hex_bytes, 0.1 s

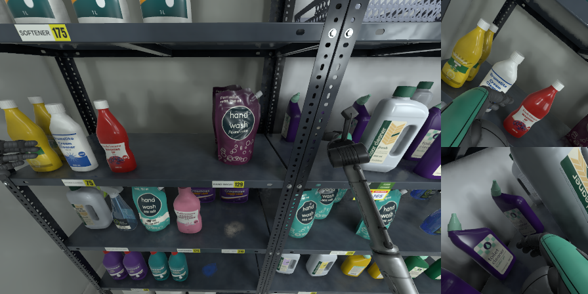R 379 217 515, -16 24 96, 99 0 17, 96, tips 15 -17 120, 21 111 122, 4 112 123, -13 112 119, -28 109 99. L -390 148 243, 80 26 55, 57 0 -82, 96, tips 15 17 120, 21 -107 124, 4 -112 123, -13 -112 119, -28 -109 99. Base. Camera 298, 0 46 89, 100 0 0

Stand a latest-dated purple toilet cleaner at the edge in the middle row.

8198888957D57FF80400080080080080080080080080080080080080080080080080080080080080080000F800800800800800800800800800800800800800800800800800800
